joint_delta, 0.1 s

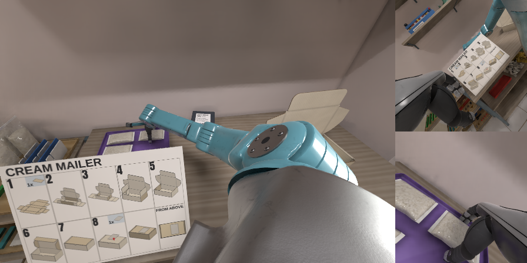R joints 46 39 -25 59 16 -62 63, 613 -519 20, 13 6 -99, 57 -82 3, 74, tips 15 2 124, 21 92 125, 4 92 125. L joints 43 54 1 128 98 -95 -8, 380 242 305, 6 -12 -99, -46 88 -14, 49, tips 15 -15 124, 21 -79 125, 4 -79 126. Torso joints 303. Base. Head -62 40. Camera 110 -75 568, 36 -68 -64, -88 -47 0

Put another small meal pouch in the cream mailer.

R499501500501500499500497t500502500i500497500m500497500 L500500500500500500500499t500500500i500500500m500500500
